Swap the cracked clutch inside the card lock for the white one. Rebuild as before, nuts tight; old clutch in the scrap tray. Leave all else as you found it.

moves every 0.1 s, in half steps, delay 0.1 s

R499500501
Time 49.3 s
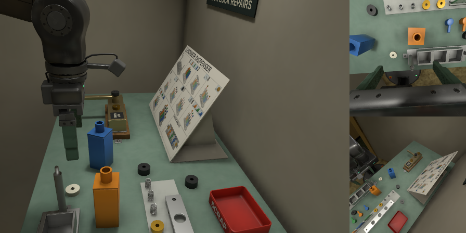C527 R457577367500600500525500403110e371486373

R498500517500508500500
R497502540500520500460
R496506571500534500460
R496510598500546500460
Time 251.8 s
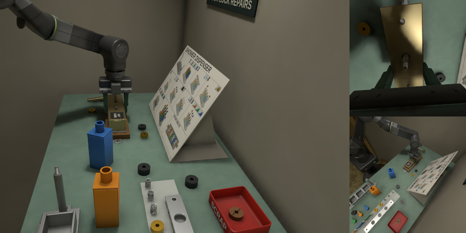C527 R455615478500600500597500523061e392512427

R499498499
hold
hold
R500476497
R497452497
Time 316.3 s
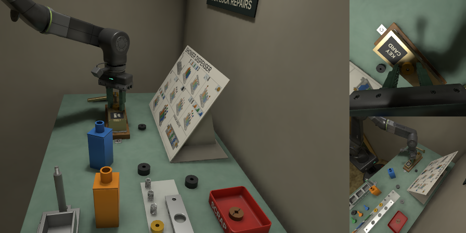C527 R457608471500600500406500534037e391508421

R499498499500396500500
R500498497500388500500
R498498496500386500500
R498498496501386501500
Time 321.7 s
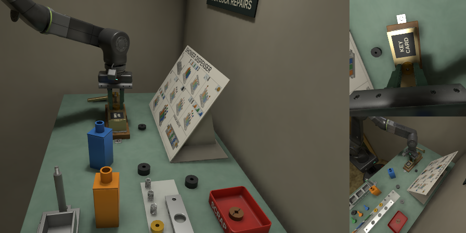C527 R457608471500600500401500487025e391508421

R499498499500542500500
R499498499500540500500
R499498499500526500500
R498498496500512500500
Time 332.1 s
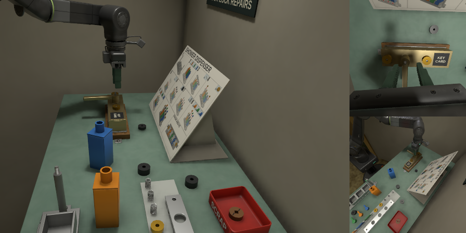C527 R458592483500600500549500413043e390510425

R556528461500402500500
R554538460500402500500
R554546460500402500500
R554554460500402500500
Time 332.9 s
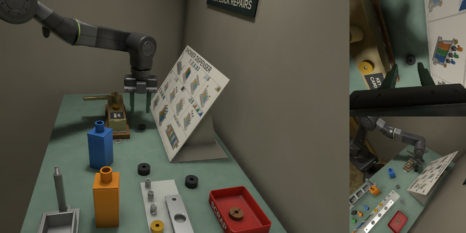C527 R479611469500600500598500520043e404519424

R505508494500488500500
hold
hold
R499518499500504500500
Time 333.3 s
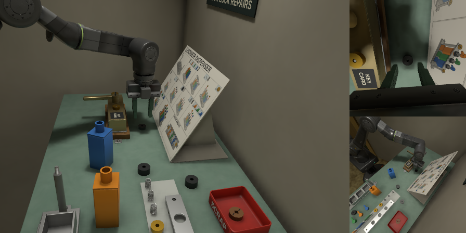C527 R481613469500600500596500529043e406521424

R499538499
R499546499500504500500
R497538497
R497530497
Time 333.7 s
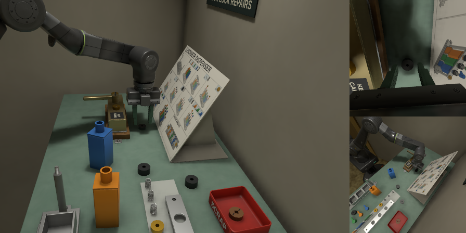C527 R481621469499600500596501527043e408524425

R497522497501500499460
R499512499501500499460
R500502497500500500460
R500498497500500500460
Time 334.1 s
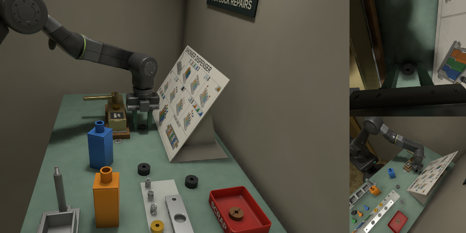C527 R480625469500600500596500527029e409525426

hold
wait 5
R497472500500496500500
R492446503500486500500
R477420511500456500500
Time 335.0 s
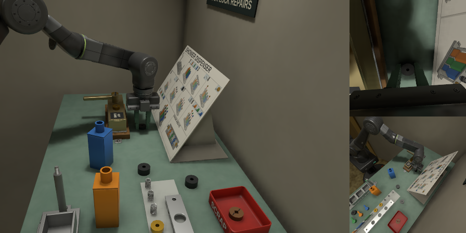C527 R480622469500600500596500529027e407523425

R462410522500424500500
R452414530500404500500
R447428533500394500500
R447444533500390500500
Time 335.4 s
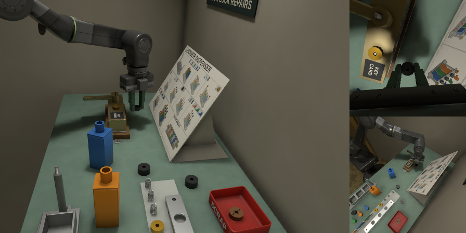C527 R473606473500600500572500570027e401517424

R447454533500390500500
R447466533500390500500
R447476533501390501500
R448490531501392501500
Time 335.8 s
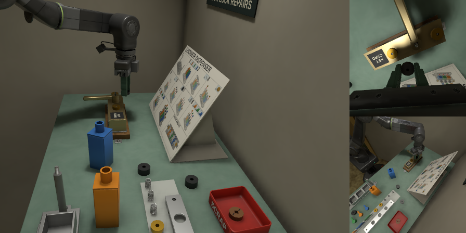C527 R462596481500600500499500600027e393512425

R453500528500402500500
R470502516500440500500
R489502503500478500500
hold
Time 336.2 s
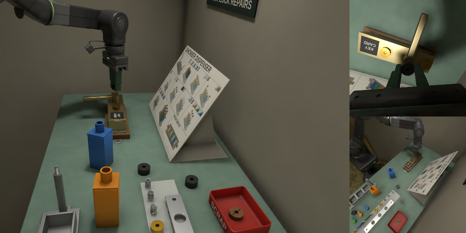C527 R453596487500600500437500578027e388510427

R500498497
R499498499
R497504497
R497512497
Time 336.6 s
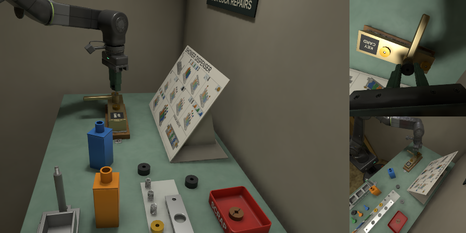C527 R453596487500600500437500578027e388510427

R497518497
R500520497
R500512497
hold
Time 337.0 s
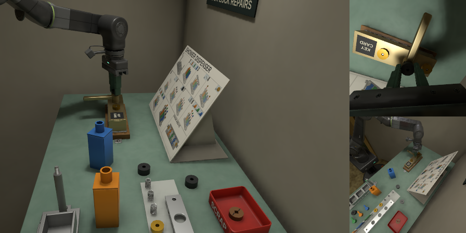C527 R453600487500600500437500578027e388511427

hold
hold
R499500499500530500500
R499500499500562500500
R499500499500592500500
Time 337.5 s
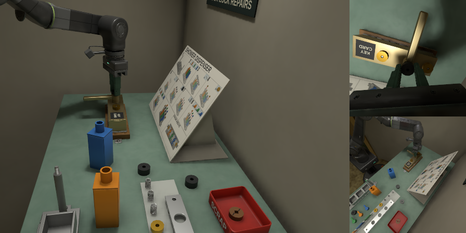C527 R453600487500600500455500589027e388511428

R499500499500610500500
R500500497500618500500
R500500497500618500500
R500500497500618500500
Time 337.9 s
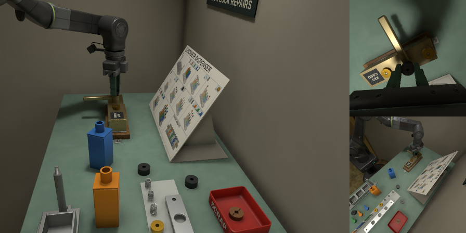C527 R453600487500600500536500593027e389511427

R500500497500620500500
R500500497499620499500
R500500497499620499500
R500500497500620500500
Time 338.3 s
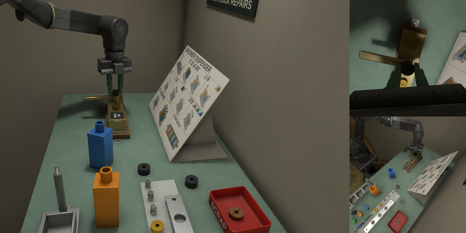C527 R453600487500600500591500542027e389511427

R500500497500620500500
R500500497499618499500
R499500499500618500500
R499500499500620500500
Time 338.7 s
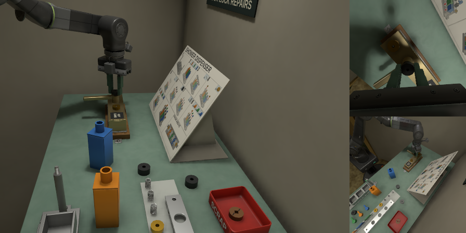C527 R453600487500600501585500448027e389511427

R499500499500620500500
R499500499500620500500
R499500499500620500500
R499500499500620500500
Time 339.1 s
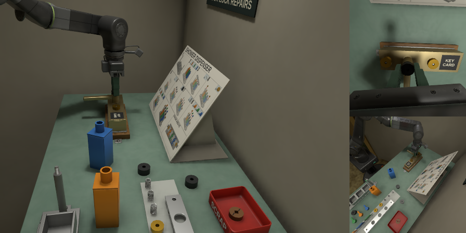C527 R453600487500600500514500401027e388511427

R499500499500618500500
R499500499500618500500
R499500499500620500500
R499500499500620500500
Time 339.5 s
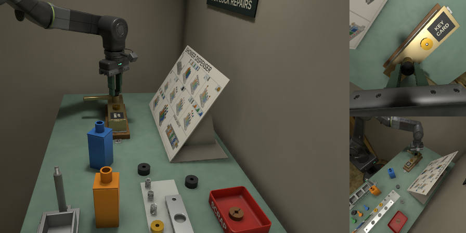C527 R453600487500600500442500419027e388511427

R499500499500620500500
R499500499500618500500
R499500499500616500500
R499500499500602500500
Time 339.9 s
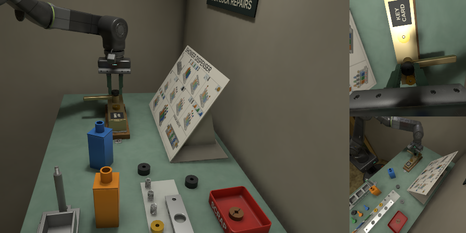C527 R453600486500600500400500492027e388511427

R499500499500580500512
R499500499500544500500
R499500499500516500500
hold
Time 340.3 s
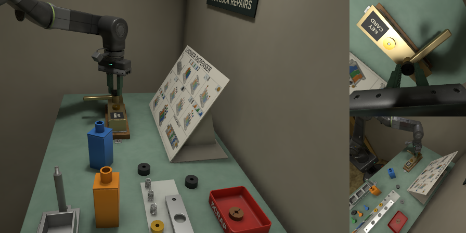C527 R453600486500600500408500539027e388511428

hold
hold
hold
hold
R500496497500468500500
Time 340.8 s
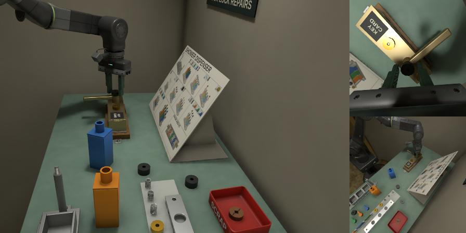C527 R453601487500600500408500540039e388511428

R500494497500434500500
R499496499501406501500
R497498497501390501500
R498498496500380500500
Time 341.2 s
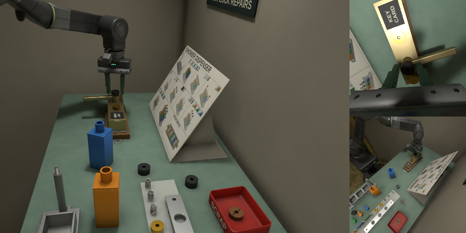C527 R453600487500600500401500489039e388511428

R500498497500378500500
R499498499500378500500
R499498499500378500500
R497498497500378500500
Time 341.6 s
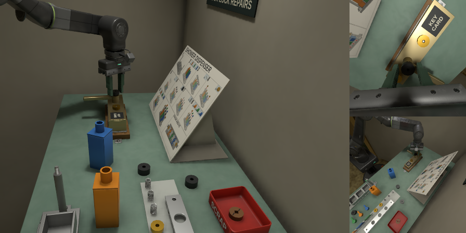C527 R453600487500600500456500410039e388511428

R499498499501378501500
R500498497501378501500
R500498497500378500500
R497498497500378500500
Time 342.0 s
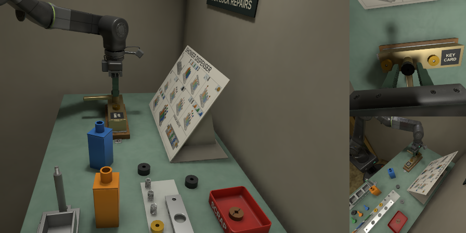C527 R453600487500600500533500405039e389511427

R497498497500378500500
R500498497500378500500
R500498497500376500500
R499498499500376500500
